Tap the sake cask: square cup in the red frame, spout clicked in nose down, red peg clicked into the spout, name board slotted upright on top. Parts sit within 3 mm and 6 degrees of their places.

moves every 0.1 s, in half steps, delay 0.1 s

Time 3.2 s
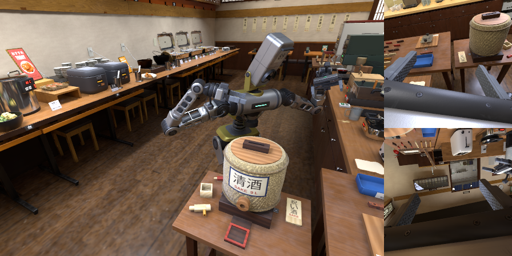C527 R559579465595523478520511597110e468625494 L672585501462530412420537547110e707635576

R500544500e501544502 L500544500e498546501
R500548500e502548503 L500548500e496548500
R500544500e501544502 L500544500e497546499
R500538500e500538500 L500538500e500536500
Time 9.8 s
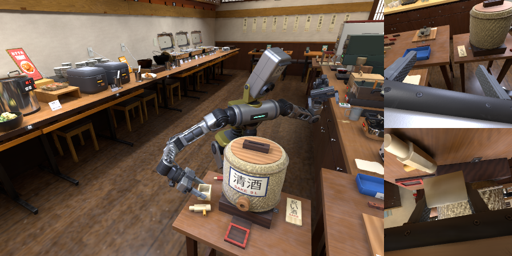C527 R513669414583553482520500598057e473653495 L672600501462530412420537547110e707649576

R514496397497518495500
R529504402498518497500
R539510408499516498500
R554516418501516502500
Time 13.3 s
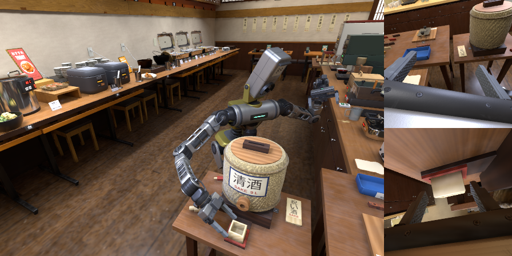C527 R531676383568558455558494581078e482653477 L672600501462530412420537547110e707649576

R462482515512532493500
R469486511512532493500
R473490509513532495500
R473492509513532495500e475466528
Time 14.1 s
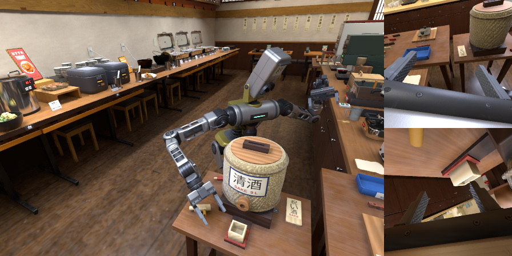C527 R519671387548562438587476543078e469638490 L672600501462530412420537547110e707649576

R475492512513532495500
R475494512513534495500
R476494511513534495497
R476494511513532495500
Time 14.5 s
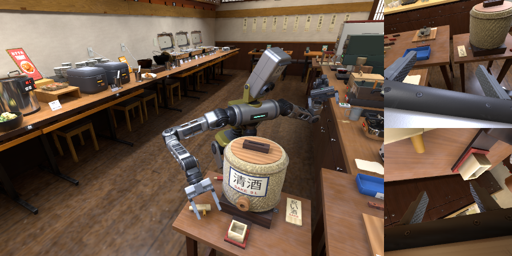C527 R514670390534567434594470517076e468639493 L672600501462530412420537547110e707649576

R478496513515534494500
R478496513515534494500
R479496512513532495500
R482496513513532495500
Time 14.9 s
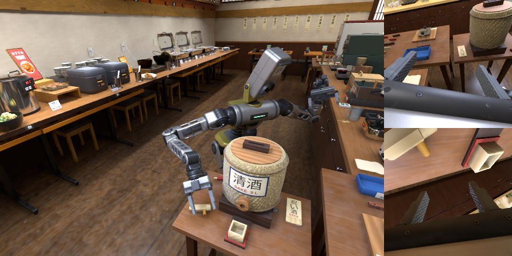C527 R508669393518573434593465487075e468639494 L672600501462530412420537547110e707649576

R482496513513532495497
R484496512513532495500
R485498513514532496496
R486498512514532496500
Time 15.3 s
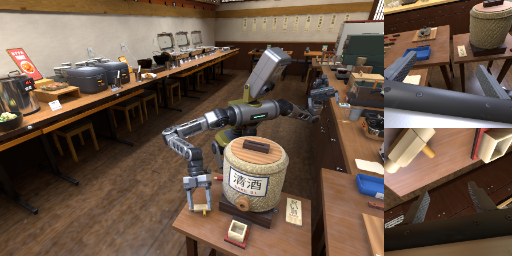C527 R504668396505579439585464461070e468637493 L672600501462530412420537547110e707649576

R486498512514534496500
R489500513514534496500
R492498514513532495500
R492500514513532495500
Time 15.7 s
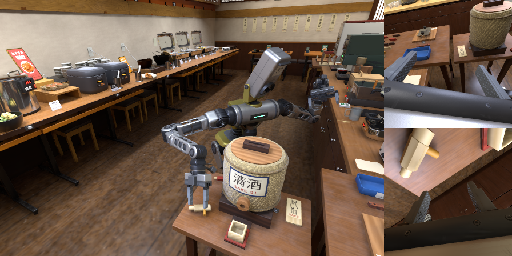C527 R502667399493585448570467437070e468630489 L672600501462530412420537547110e707649576

R491500512514532496496
R494500513514532496500
R494500513512532497500
R495502512512532497500
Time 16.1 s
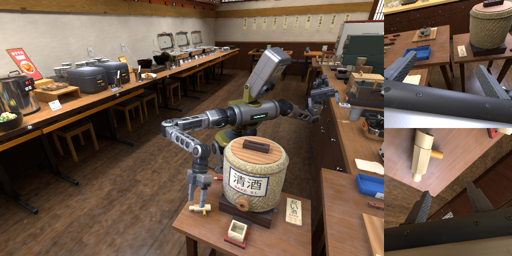C527 R501667402485590458554472420066e469619485 L672600501462530412420537547110e707649576

R498502513514534496500
R498502513513534495500e516458477
R500502512511532496500e516468479
R502502511514532496500e519464477
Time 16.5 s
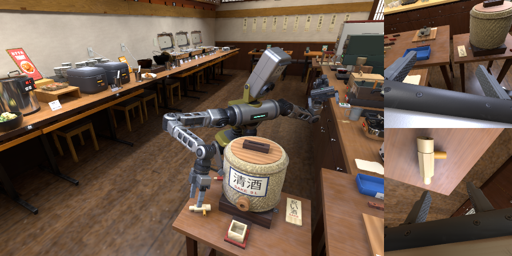C527 R500668405478594472530479407066e473609480 L672600501462530412420537547110e707649576

R504502511514532496500
R503504512512534497500
R504504511512534497500
R506504510512532497500
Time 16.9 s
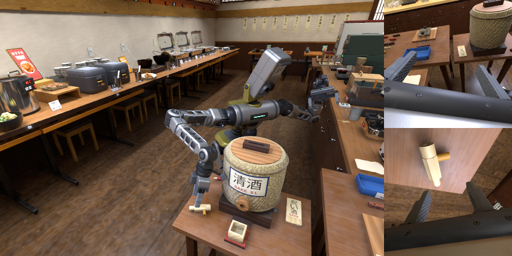C527 R501669407475596490502490401066e478602474 L672600501462530412420537547110e707649576

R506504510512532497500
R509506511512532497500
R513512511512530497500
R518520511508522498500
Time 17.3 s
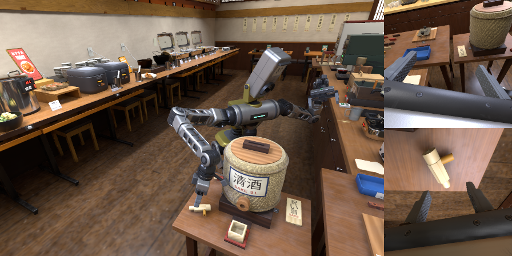C527 R503670410476597503480498402066e483599469 L672600501462530412420537547110e707649576

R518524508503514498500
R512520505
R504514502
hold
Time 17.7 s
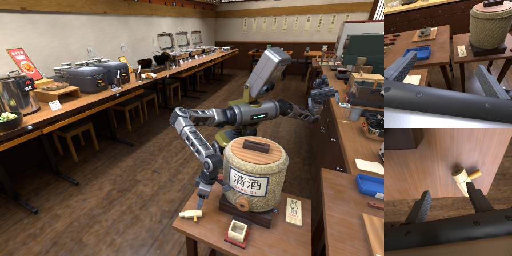C527 R506675411477597506474500403066e485599467 L672600501462530412420537547110e707649576

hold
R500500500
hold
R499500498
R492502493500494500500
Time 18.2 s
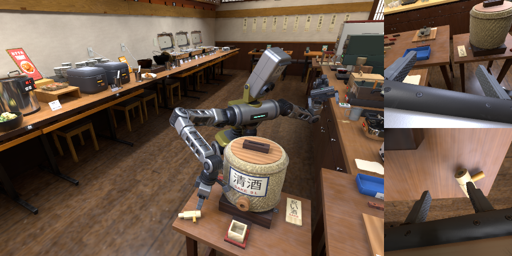C527 R506675411477597506474500403066e485599467 L672600501462530412420537547110e707649576

R484506488499486498497
R476508482500480496500
R467504475500476496493
R464500474500474496500
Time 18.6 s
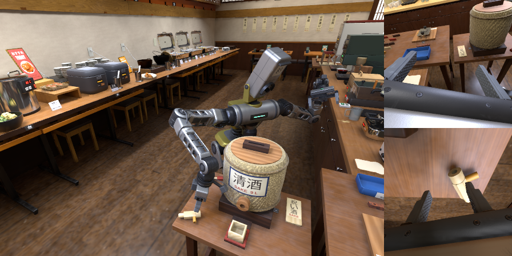C527 R499676406479598502491500400058e483601468 L672600501462530412420537547110e707649576

R466498478499474498500
R473496481499476498500
R478494485499482498500
R486496492499490498500
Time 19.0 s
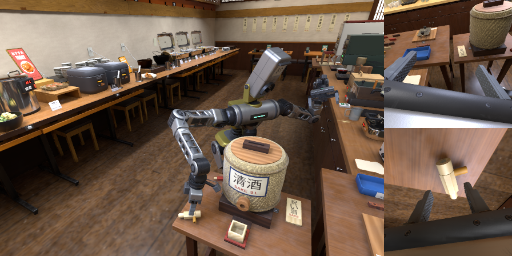C527 R494675402481598499507500400058e482602469 L672600501462530412420537547110e707649576

hold
hold
hold
R499514498e500510496
R497530499
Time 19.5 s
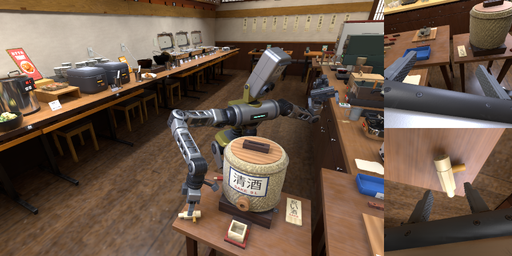C527 R493676402481598498508500400058e481603469 L672600501462530412420537547110e707649576

R496540500
R496540500
R496534500
R496526500
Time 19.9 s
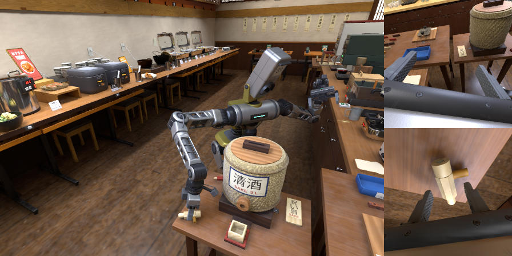C527 R492684402481598498507500400058e482605467 L672600501462530412420537547110e707649576

R497516499
R499508498
R500504500
hold
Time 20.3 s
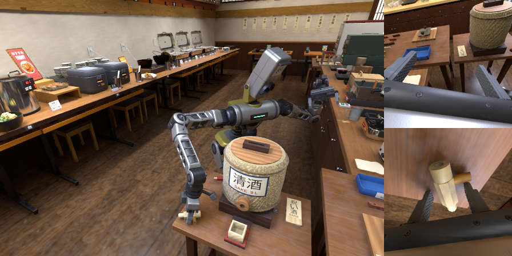C527 R492687402481598498507500400058e482606467 L672600501462530412420537547110e707649576

R500500500501500502460
R500500500501500502460
R500500500500500500463
hold
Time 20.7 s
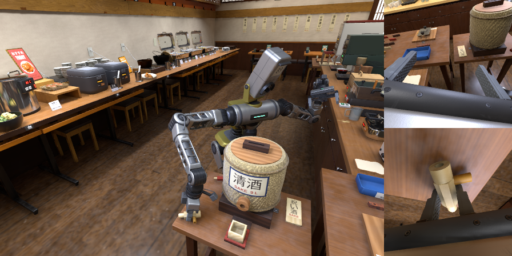C527 R492687402480598499507500400028e483606466 L672600501462530412420537547110e707649576

hold
hold
R501490502
R500478504
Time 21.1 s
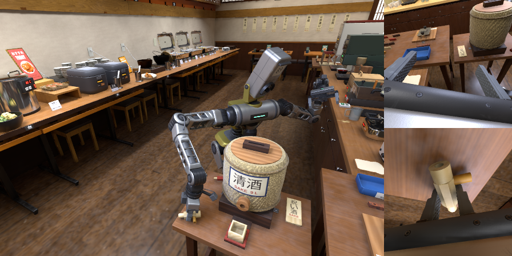C527 R492686402481598498507500400028e482606467 L672600501462530412420537547110e707649576

R499466514500508496500
R499462522500516488500
R501468525499522482500
R504474523500528479500
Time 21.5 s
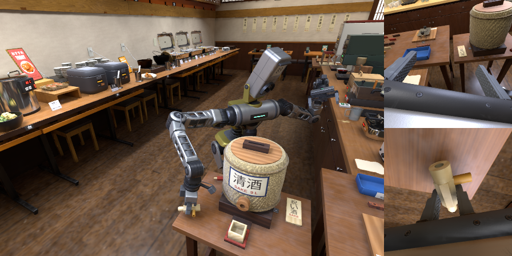C527 R492678407491600499494499400028e477607473 L672600501462530412420537547110e707649576

R505480520500530477500
R506484518499530475500
R506488515499528475500
R507488512499526475500
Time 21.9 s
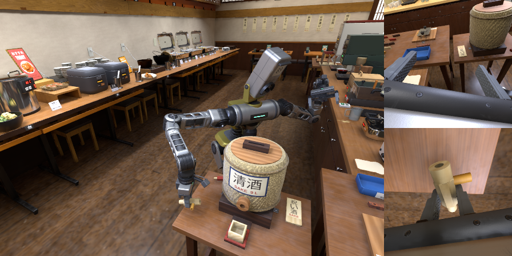C527 R493675410507600499474501403028e472613480 L672600501462530412420537547110e707649576

R508488509499526475500
R509488511499524475500
R510488510501524474500
R511488507502524471500
